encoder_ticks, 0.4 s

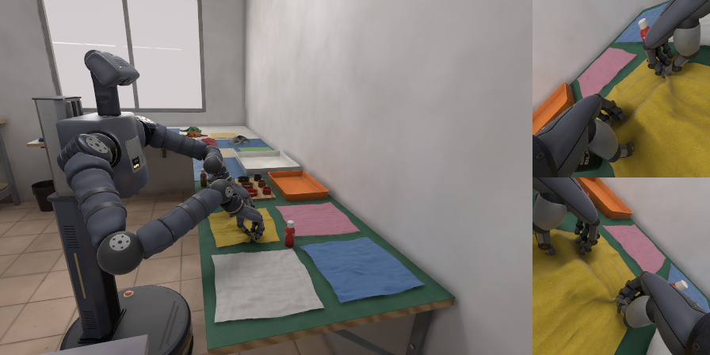R joints 45 48 -51 112 52 -66 24, 528 -161 14, -1 5 -100, 87 49 1, 0, tips 17 52 116, 20 62 124, 4 62 123, -12 61 122, -28 63 109. L joints 64 23 -80 112 31 -88 78, 497 -8 15, 1 -5 -100, -99 12 -2, 46, tips 15 -15 124, 21 -73 126, 4 -79 126, -12 -73 122, -28 -74 109. Torso joints 604. Base. Camera 518 -1020 522, 8 94 -33, 100 -7 3
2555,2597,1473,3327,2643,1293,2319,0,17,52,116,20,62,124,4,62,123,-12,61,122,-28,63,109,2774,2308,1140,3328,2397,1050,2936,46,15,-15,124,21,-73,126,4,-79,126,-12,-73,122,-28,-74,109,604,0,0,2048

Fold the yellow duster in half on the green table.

2556,2596,1473,3326,2643,1293,2318,0,20,72,104,20,38,115,5,51,121,-12,56,122,-28,58,109,2773,2308,1139,3326,2398,1050,2936,31,15,-23,124,21,-62,125,4,-72,125,-12,-65,122,-27,-66,109,604,0,0,2048
